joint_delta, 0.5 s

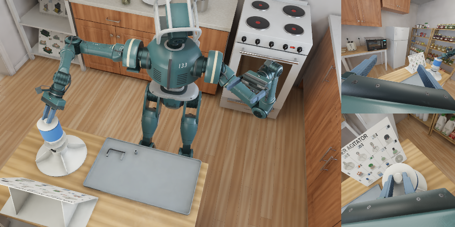R joints 55 94 -48 110 -114 64 51, 475 -522 309, 63 -25 -73, -44 -89 -7, 24. L joints 39 56 33 122 -80 82 -6, 376 329 578, 78 -62 -7, -62 -76 -17, 110. Torso joints 399. Base. Camera 1240 172 1394, -65 -9 -76, -18 98 4

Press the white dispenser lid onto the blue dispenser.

R496502499499495504492490 B500500500
